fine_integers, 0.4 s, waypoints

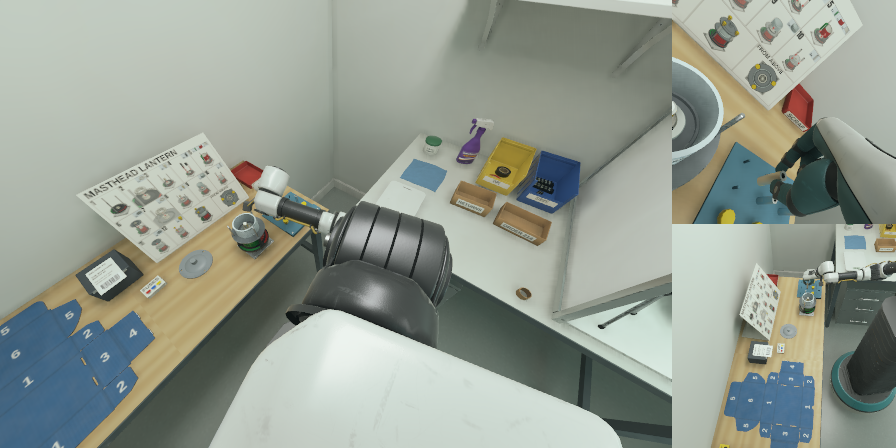R 450 -511 922, -3 -21 -98, 94 -35 5, 0, tips 14 36 124, 16 57 125, 6 44 68, -10 40 60, -21 39 54. Base. Head -69 54. Camera 17 -74 1553, 22 -55 -81, -93 -37 0
44974,-51099,92239,24446,16944,-2189,0,1442,3569,12382,1595,5688,12528,644,4376,6777,-959,3977,5973,-2104,3927,5427,0,0,0,-11960,9404

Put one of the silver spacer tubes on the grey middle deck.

47076,-45280,100058,20961,20878,-1700,0,1638,4568,12029,1751,4671,12184,647,4381,6380,-961,4080,5714,-2110,4043,5205,16,-61,-1,-11808,9306
